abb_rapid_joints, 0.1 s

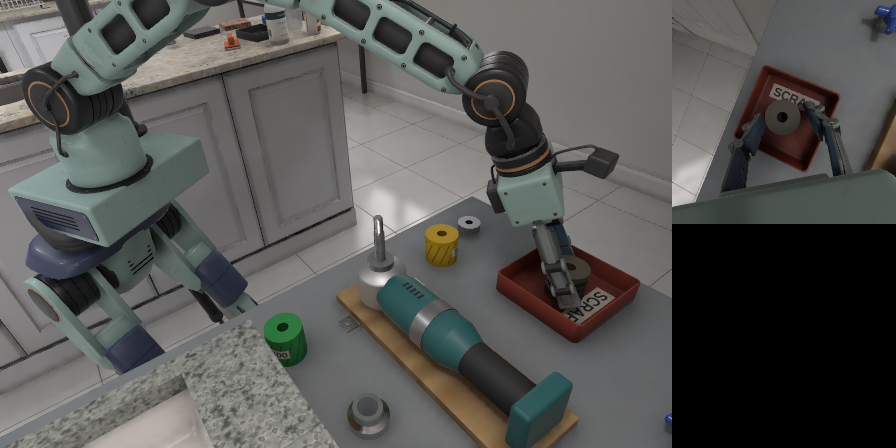R joints -7 58 -2 63 3 36 -2, 780 88 38, 40 5 -91, 11 -99 -1, 70. Torso joints 325. Base. Camera 742 -441 476, -42 71 -57, 89 44 -11
MoveAbsJ [-7.5,57.8,-1.9,62.8,3.4,35.5,-1.6], vmax, fine, tool0;
g_MoveTo 69.6;
Set_torso [325.3];
Set_base [0.0,0.0,0.0];

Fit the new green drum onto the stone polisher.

MoveAbsJ [-7.5,54.6,-1.9,65.7,3.3,35.9,-1.6], vmax, fine, tool0;
Set_base [-0.1,-0.1,0.0];
